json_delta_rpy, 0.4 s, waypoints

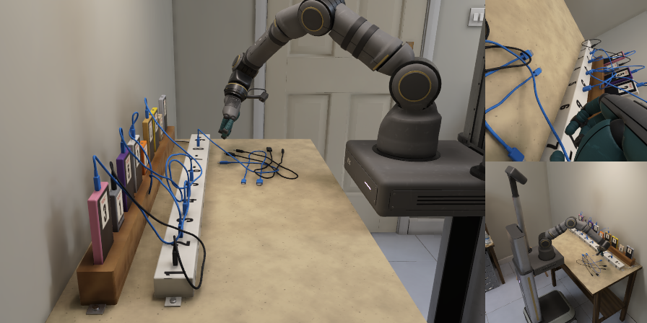R 480 -212 897, 27 -2 -96, 19 98 3, 13, tips 15 21 91, 14 58 92, 6 36 62. Base. Camera 472 986 1243, -3 -94 -33, -100 3 1

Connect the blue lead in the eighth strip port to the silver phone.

{"arm": {"position": {"x": 6.2, "y": -3.0, "z": -46.4}, "rotation": {"roll": -0.2, "pitch": 1.3, "yaw": 8.5}, "thumb": {"thumb_x": -0.1, "thumb_y": 0.0, "thumb_z": 0.0}, "index": {"index_x": -0.2, "index_y": 0.4, "index_z": -0.4}, "middle": {"middle_x": 0.0, "middle_y": 0.6, "middle_z": -0.6}}, "base": {"forward": 0.0, "left": 0.1, "turn_left": 0.0}}
